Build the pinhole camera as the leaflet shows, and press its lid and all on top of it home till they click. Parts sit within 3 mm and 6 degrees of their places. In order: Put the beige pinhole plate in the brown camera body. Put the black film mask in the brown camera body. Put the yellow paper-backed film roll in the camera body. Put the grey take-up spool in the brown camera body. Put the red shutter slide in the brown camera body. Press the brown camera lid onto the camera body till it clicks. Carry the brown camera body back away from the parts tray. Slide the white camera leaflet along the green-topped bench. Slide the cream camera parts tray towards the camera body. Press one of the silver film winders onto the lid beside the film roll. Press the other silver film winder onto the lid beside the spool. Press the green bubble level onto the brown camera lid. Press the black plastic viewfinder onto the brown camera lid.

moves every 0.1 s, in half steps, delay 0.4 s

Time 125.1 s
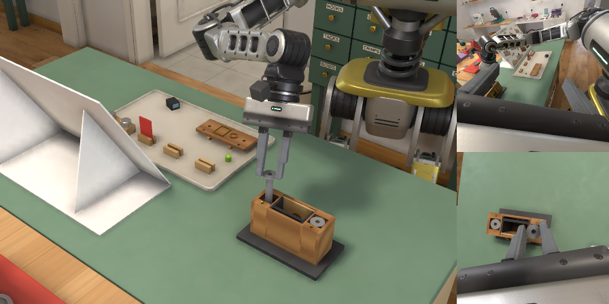C535 R520653448486587453405502531024e496626536 L608596504406526523532538587110e680651491

R500512500
R500512500
R500510500
R500510500
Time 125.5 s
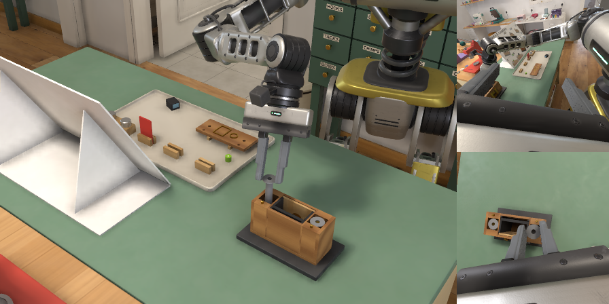C535 R520656448486587453405502531024e496627536 L608596504406526523532538587110e680651491

R500512500
R500512500
R500512500
R500510500
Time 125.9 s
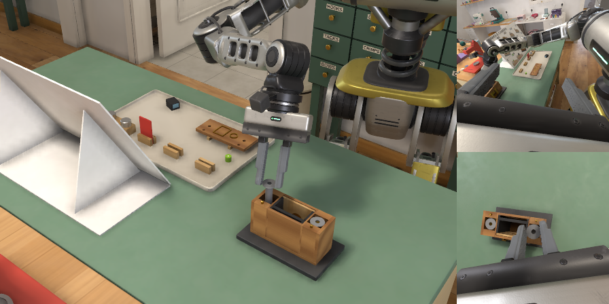C535 R520658448486587453405502531024e496629537 L608596504406526523532538587110e680651491

R500512500
R500512500
R500510500
R500510500
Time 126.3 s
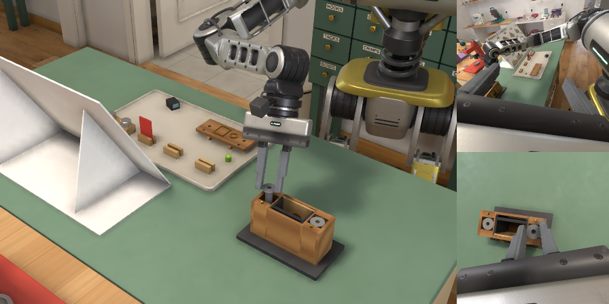C535 R520661448486587453405501531024e497630537 L608596504406526523532538587110e680651491

R500510500
R499508502
hold
R500500500
